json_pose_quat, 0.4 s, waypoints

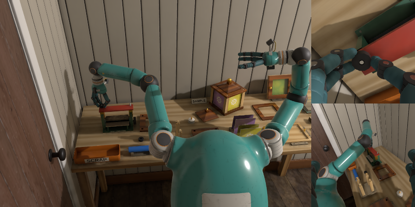R 311 -123 1294, 22 96 -19, 96 -25 -16, 126, tips 0 -75 146, 12 74 147, -12 74 147. L 501 563 943, 0 0 -100, -50 -87 0, 19, tips 0 18 144, 12 -17 146, -12 -19 146. Base. Camera -812 234 1878, 81 2 -58, 0 -100 -3
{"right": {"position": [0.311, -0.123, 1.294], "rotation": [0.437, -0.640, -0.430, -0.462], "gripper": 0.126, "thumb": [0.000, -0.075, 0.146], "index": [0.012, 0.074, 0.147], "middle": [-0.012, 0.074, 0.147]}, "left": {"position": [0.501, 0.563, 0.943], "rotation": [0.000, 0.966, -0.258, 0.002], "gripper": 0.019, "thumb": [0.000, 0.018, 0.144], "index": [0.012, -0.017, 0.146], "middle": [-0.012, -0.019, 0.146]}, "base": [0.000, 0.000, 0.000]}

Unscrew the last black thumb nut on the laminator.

{"right": {"position": [0.312, -0.123, 1.294]}, "left": {"position": [0.501, 0.565, 0.945], "rotation": [-0.002, 0.976, 0.219, 0.002], "gripper": 0.004, "thumb": [0.000, 0.001, 0.137], "index": [0.012, -0.003, 0.141], "middle": [-0.012, -0.005, 0.142]}}
